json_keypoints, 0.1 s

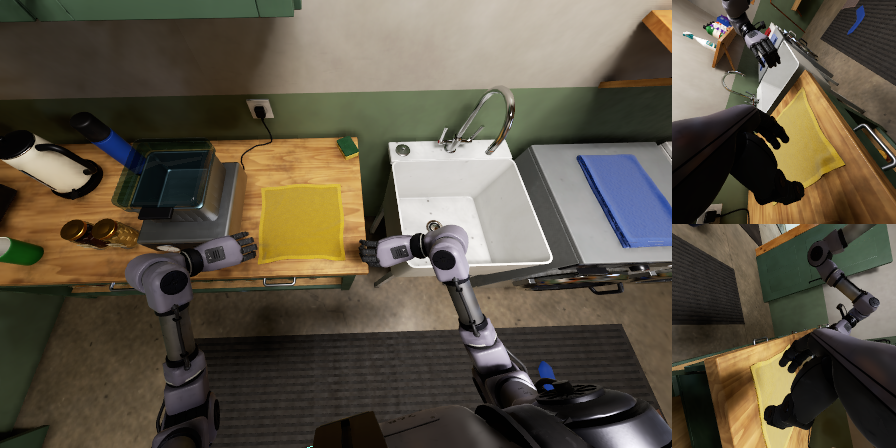R 376 -178 1031, 54 21 -82, -28 96 6, 58, tips 15 11 124, 24 83 125, 5 83 125, -14 83 121, -36 83 109. L 452 219 1061, 41 -3 -91, 1 100 -3, 58, tips 15 -10 125, 24 -83 125, 5 -83 126, -14 -83 122, -36 -83 110. Base. Camera 216 -14 1712, 37 -9 -92, -24 -97 0
{"right": {"points": [311.3, -203.1, 1129.3, 386.6, -215.2, 1028.8, 364.8, -140.8, 1033.5], "thumb": [15.1, 10.7, 124.2], "index": [23.8, 83.4, 125.3], "middle": [5.0, 83.5, 125.1], "ring": [-14.0, 83.2, 121.1], "little": [-35.7, 83.4, 109.3]}, "left": {"points": [403.3, 223.0, 1170.7, 452.5, 258.2, 1060.1, 451.8, 180.7, 1062.3], "thumb": [15.2, -10.5, 124.5], "index": [23.8, -83.0, 125.5], "middle": [5.0, -83.0, 125.7], "ring": [-14.0, -83.1, 121.8], "little": [-35.6, -83.2, 109.6]}, "base": [0.0, 0.0, 0.000]}

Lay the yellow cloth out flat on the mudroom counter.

{"done": true}
